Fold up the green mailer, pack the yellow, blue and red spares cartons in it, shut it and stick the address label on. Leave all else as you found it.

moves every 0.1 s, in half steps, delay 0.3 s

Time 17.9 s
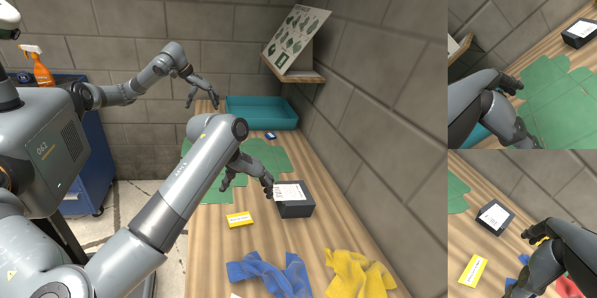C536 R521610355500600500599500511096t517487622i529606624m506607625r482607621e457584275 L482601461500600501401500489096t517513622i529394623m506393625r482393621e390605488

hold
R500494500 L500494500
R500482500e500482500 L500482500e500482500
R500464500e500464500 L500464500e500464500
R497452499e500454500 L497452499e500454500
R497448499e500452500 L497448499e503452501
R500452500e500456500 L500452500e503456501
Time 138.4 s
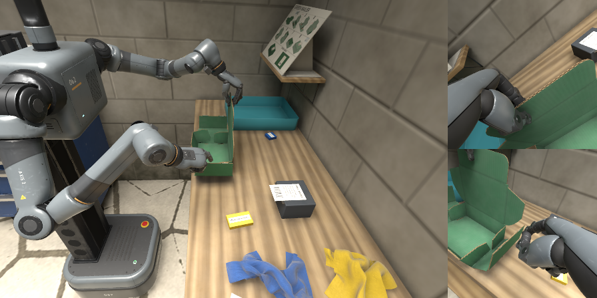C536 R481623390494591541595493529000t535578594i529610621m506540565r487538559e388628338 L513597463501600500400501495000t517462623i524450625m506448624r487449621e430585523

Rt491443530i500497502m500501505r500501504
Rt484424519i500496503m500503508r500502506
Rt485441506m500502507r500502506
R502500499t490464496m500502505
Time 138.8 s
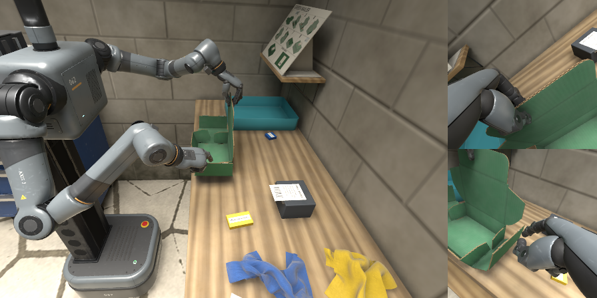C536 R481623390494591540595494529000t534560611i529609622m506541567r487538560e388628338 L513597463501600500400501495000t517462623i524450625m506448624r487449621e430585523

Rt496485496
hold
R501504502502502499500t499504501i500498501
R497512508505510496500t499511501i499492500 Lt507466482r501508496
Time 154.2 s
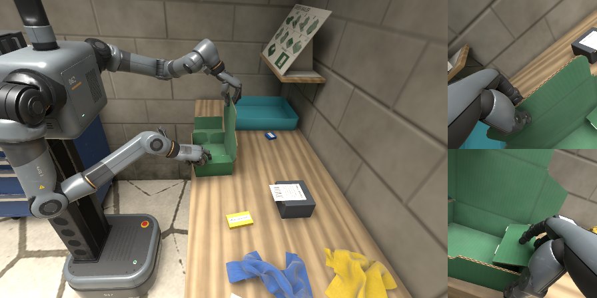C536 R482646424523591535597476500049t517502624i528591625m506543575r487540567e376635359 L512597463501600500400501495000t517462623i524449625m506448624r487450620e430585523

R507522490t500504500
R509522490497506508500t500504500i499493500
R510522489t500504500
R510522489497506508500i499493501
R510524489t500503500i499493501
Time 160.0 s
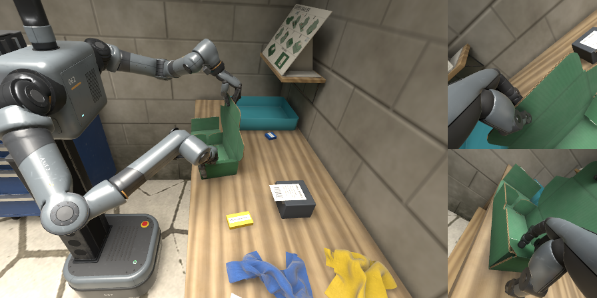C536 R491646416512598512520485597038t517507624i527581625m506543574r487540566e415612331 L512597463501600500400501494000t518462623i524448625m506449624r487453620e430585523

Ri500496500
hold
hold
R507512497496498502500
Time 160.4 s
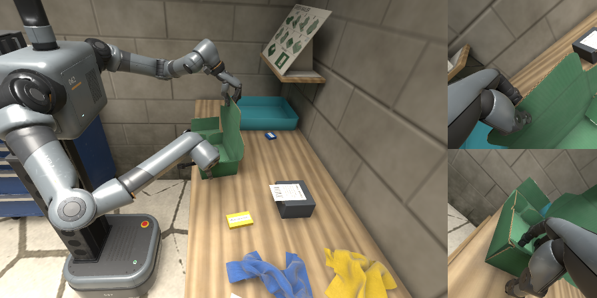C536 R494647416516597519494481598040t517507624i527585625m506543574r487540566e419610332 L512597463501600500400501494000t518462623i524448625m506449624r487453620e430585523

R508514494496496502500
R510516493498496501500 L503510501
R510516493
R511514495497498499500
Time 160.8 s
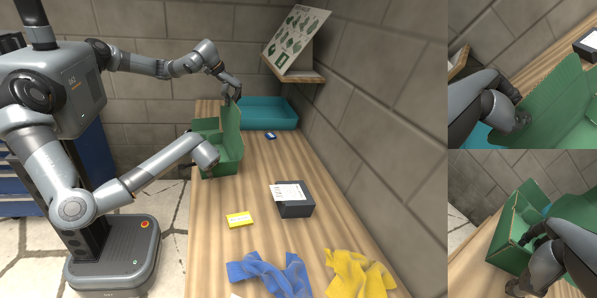C536 R495648416516597519493482598041t517507624i527586625m506543574r487540566e420610333 L512597463501600500400501494000t518462623i524448626m506449624r487453620e430585523

R510512498497496499500
R509516500498496501500i499494500
R509520500m500500501
R510520498496500502500i499494500m500501502
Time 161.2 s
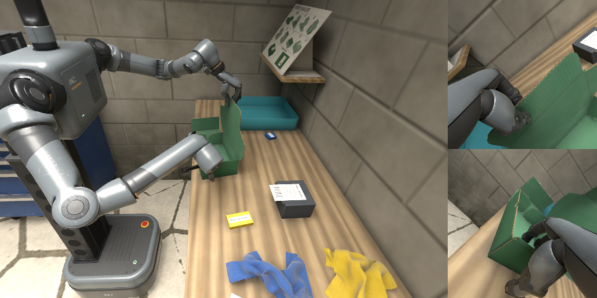C536 R496650415516597520490482598041t517507624i527586625m506543574r487540566e421610334 L512597463501600500400501494000t518462623i524448626m506449624r487453620e430585523

R510520498496500502500
R508520499 Lt501469485r500502499
Ri499494499m500500503
R508518499497502503500t500501500i500497500m500500502
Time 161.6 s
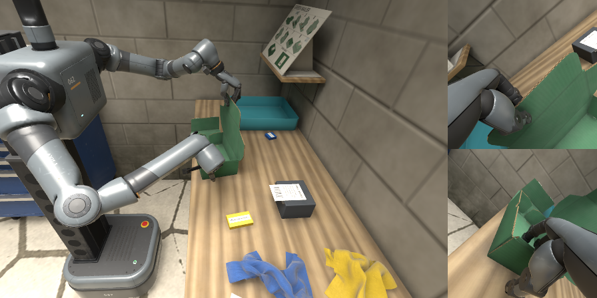C536 R496650415516597520487482597041t517507624i527585625m506544573r487540566e422610334 L512597463501600500400501494000t518462623i524448626m506449624r487453620e429585523

R506520499500500509500t500503500i500499500 Lt501470486i497527486m500499500
R508520503503498512500i500500501
R509518505506496513500t500503500i500499500 Lt500472487i498526487m500506496r500501500
R507518506508496514500t500503500i500500499 Li498525487
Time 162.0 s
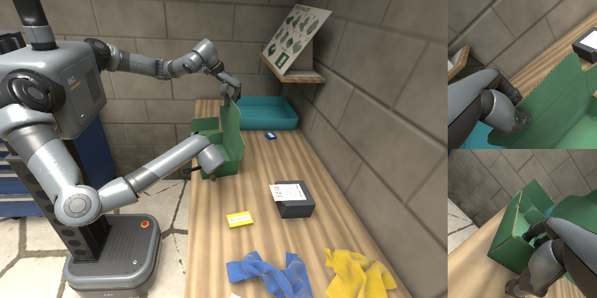C536 R496650415515597521486481597040t517507624i527586625m506544574r487540566e422610335 L512597463501600500400501494000t517462623i524448625m506449624r487454620e429585523

R506518508508496514500i500501500 Lm500504497
R506518508506496515500t500502500 Lm500503498r500502499
R506516508506496515500t500502500
R505516511506496513500i500499500
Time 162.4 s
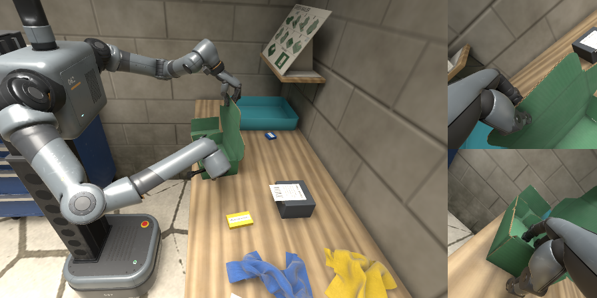C536 R497650416507595529484472595038t517511624i527588624m506543573r487540566e424610337 L512597463501600500400501494000t517463623i524448625m506450623r487454620e430585523

R505516511506494513500i500499500
R503516512506494513500t500501500i500499500m500501502
R502516510504498509500t500501500i500499500
Ri500499500
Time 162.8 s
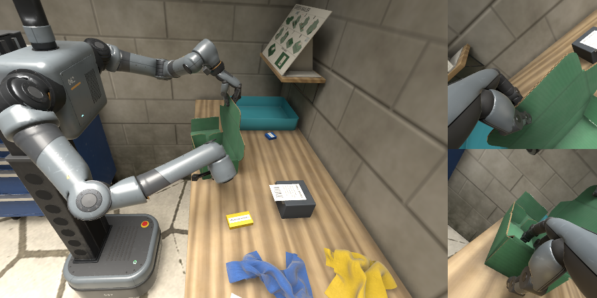C536 R497650417498593536483464592037t517513624i527589625m506543573r487540566e426610340 L512597463501600501400501494000t517463623i524448625m506450622r488454620e430585523

Ri500496500
Rt500503500i499492501m500501501r500500499 Lt501473487m500502499
Rt500504500m500501500r500500498
Ri499493500
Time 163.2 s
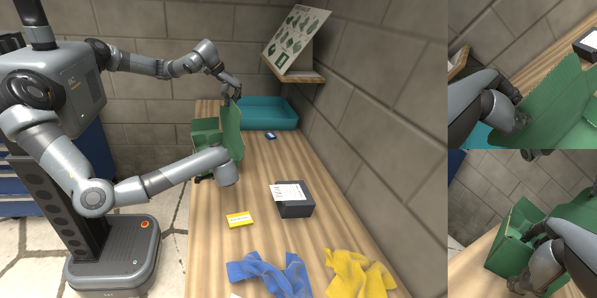C536 R497650417494591540483460590036t517514624i527589625m506543572r487540566e427610342 L512597463501600501400501494000t517462623i524448625m506450622r488454620e429585523

R503514507m500500501r500501498
R504514509495498502500t500502499i500495499
R502512510t500504499i500494499r500500499
R502512510t500504500i499493500
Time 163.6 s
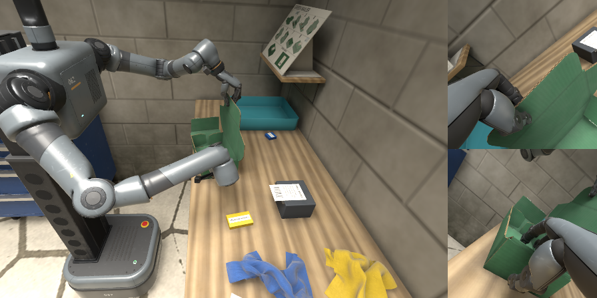C536 R497650418494592540483460590030t517517624i527584625m506544570r487540564e427610342 L512597463501600500400501494000t517463623i524448625m506450622r488454620e429585523

R502512510t500504500i499493500
R502510510495498504500t500504500i499493500
R502510510t500504499i500493499
R502510510t500504499i500493499
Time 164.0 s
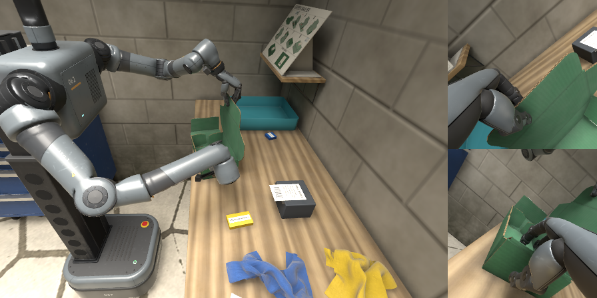C536 R497650419494592539483461590024t517521623i527580625m506543569r487541563e428610343 L512597463501600501400501494000t517463623i524448625m506450622r488454620e429585523

R501510508496500502500t500504500
Ri500494500
Rt500502500
Rt500502500i500494500
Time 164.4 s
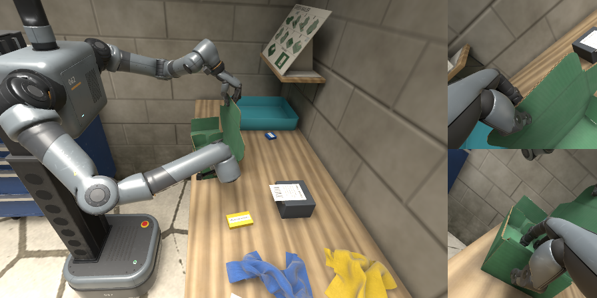C536 R497650419493592538482462591017t517526622i526576624m506543569r487540563e429609344 L512597463501600500400501494000t517463623i524448625m506450622r488454620e429585523

Rt500503500i500494499
Rt500503500i500494499
Rt500503500i500493499
Rt500504499i499492499m500501502
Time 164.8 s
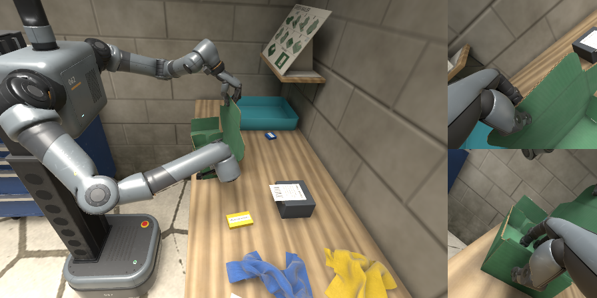C536 R497650420493593537482462591013t517529623i526573625m506543569r487540563e429609344 L512597463501600500400501494000t517463623i524448625m506450622r488454620e429585523

Rt500505499i499491498r500500499
Rt500506499i499490498m500501501
Rt500506499i499490498
Rt500506498i499488497r500501499
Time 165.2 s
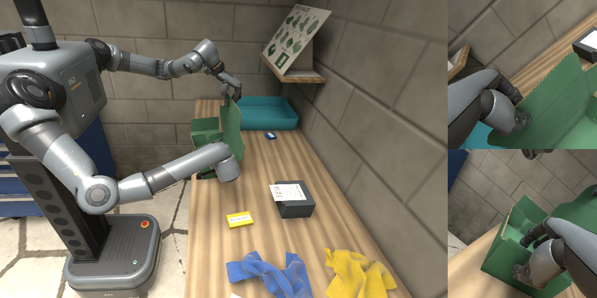C536 R497650420493593537482462591007t517533622i526570625m506543568r487540563e429609344 L512597463501600500400501494000t517463623i524448625m506450622r488454620e429585523

Rt501508498i499487497m500500501
Rt501509497i499486496
Rt501510497i499486496r500500499
Rt502512497i499485496m500500501
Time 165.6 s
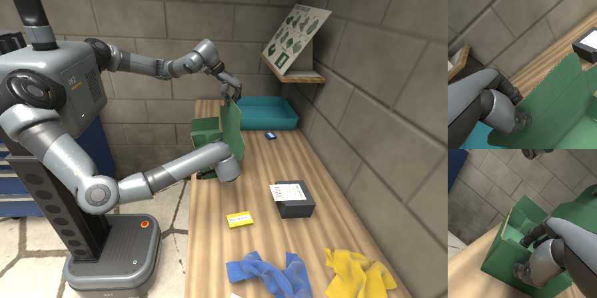C536 R497650420493593537482462591005t517535622i525569625m506544568r487541562e429609344 L512597463501600500400501494000t517463623i524448625m506450622r488454620e429585523

Rt502513496i499484495r500500499
R501510502t502514496i499483495m500501500r500500499
Rt502515495i499482494
Rt502516494i498481494m500500499r500500499 Lt501473488i498526487m500501500r500502499
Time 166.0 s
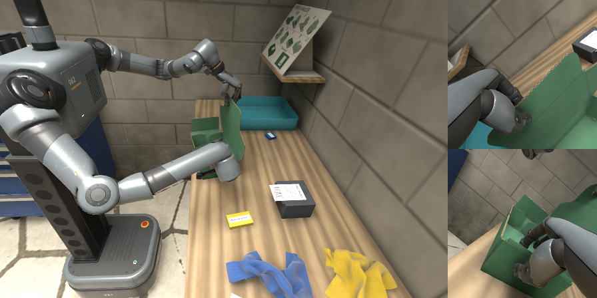C536 R497650420493593537482462591004t517535622i525568625m506544567r487541561e429609344 L512597463501600500400501494000t517463623i524448625m506450622r488454620e430585523

Rt502517494i498480493
Ri498479493
Rt502518493i498478492m500499499r500501499
Rt503519493i498477492
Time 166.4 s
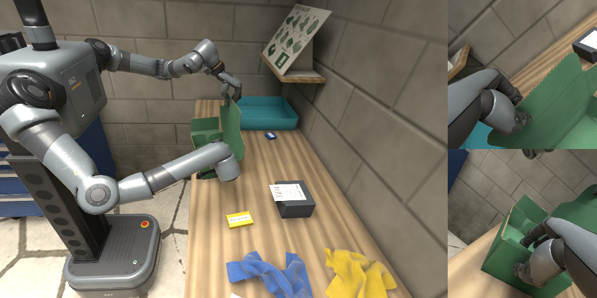C536 R497650420493593537482463591004t517536622i525567625m506545567r487541560e429609344 L512597463501600500400501494000t517463623i524448625m506450623r488454620e430585523

Rt503520492i498477491
Rt503521491i498476491m500500499r500500499
Rt503522491i498475490
R501508502
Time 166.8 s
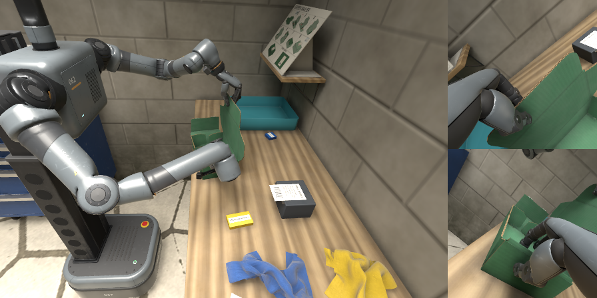C536 R497650420493593536482463591003t517536622i525567624m506545566r487542559e429609344 L512597463501600500400501494000t517463623i524448625m506450623r488455620e430585523

Rt504523490i498473489m500500499r500500499
R501508502 Lt501474489i498523489r500502499
R501510502t503521491i498476490m500500498r500501499 Lt501476490i498522490
R499514503498500501500t503519492i498477491 Lt500477491i498521490m500499500
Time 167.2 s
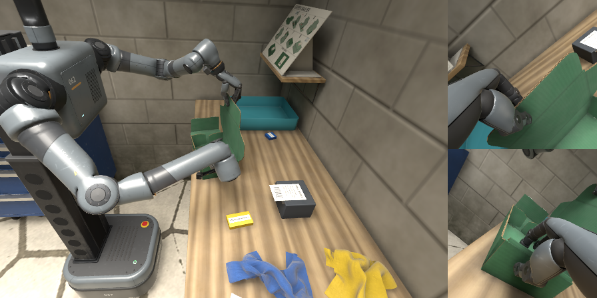C536 R497650420493593536482463591003t517537622i525567624m506545565r487542558e429609344 L512597463501600500400501494000t517463623i524449625m506450623r488455620e430585523

R500516504t503517493i498478492 Lt500478492i498520491
R500518504496498502500t503517494i498479493 Lt500479492i498519492m500502499r500501499
R500520504t503516494i498480493
R500524504496500502500 Lt500480492i498518492
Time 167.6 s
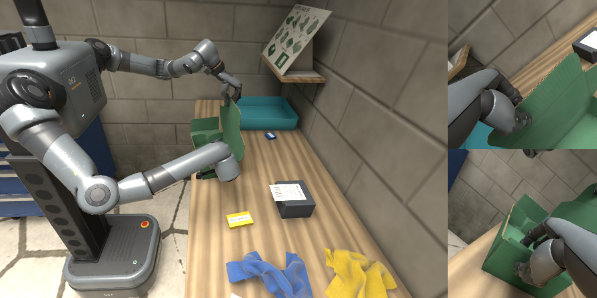C536 R497650420493593536482463591003t517537622i525567624m506546564r486543557e429609344 L512597463501600500400501494000t517464623i524449625m506450623r488455619e430585523

R498526505494500501500t502515494 Lm500501499r500499500
R499528507491500500500t502515495
R499530507489500500500i498481494
R499532507487500501500
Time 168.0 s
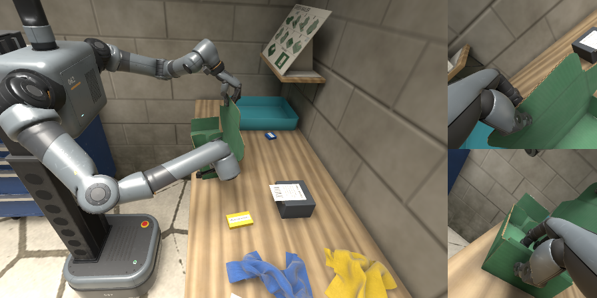C536 R497650420494594534482465592003t517537622i525567624m506546563r486543557e430609344 L512597463501600501400501494000t517464624i524449625m506451622r488455619e430585523

R498534510483500501500
R498536510480500500500
R498538510478498499500
R498538510476498500500
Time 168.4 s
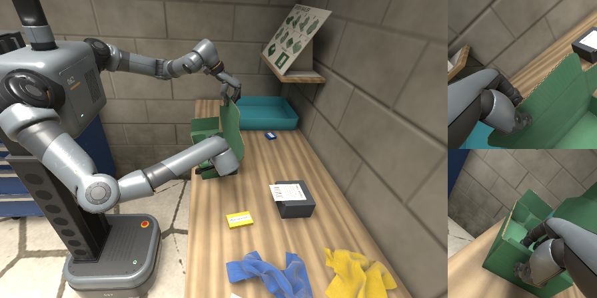C536 R497650420496596527482473594002t517536622i525564624m506546562r486543557e430608344 L511597463501600501400501494000t517464624i524449625m506451622r488454619e430585523

R498538510476500500500
R498536510476500500500
Ri499490496
Rt502514495
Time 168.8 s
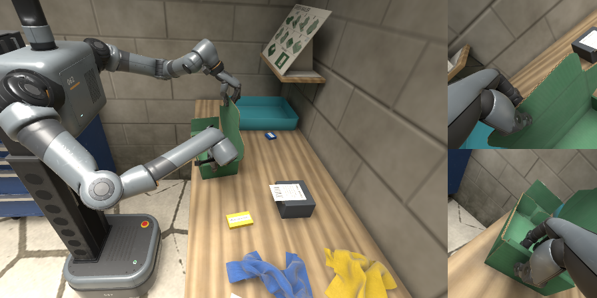C536 R497651420499599512481488597000t517537622i525559623m506545560r486543557e432606344 L511597462501600501400501494000t517464624i524449625m506451622r488454619e429585523

hold
hold
R499534507493500505500t502513495i500494497 Lt499482493i499516493m500499500r500499501
R499534507489500505500t502512496i500495498 Lt499483494i499515494
R499534507488500503500
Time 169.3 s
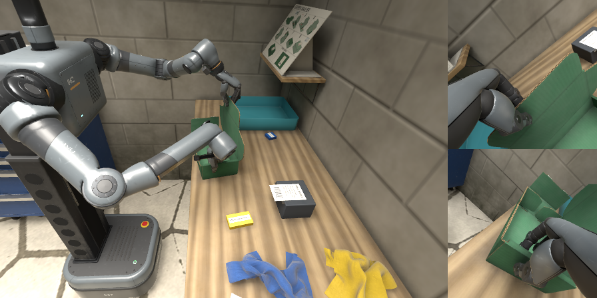C536 R497651420501600504480496598000t517536622i524556622m506545559r486543557e434605345 L511597463501600501400501494000t517464624i524449625m506451622r488454619e429585523

R499534507488500503500t502511496i500496498 Lt499484495i499515494
R498534505488500503500t502511497 Lt499485495i499514494
R498532505488500503500i500497499
R500532504488500503500
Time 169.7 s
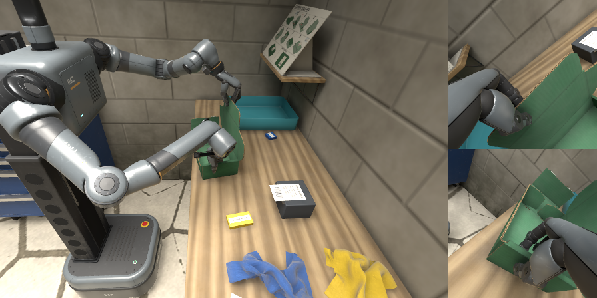C536 R497652420503600498480502598000t517536622i524556622m506545559r486543557e435604345 L511597463501600501400501494000t517464624i524449625m506450622r487453620e429585523

R499530503488502503500i500498500
hold
hold
hold
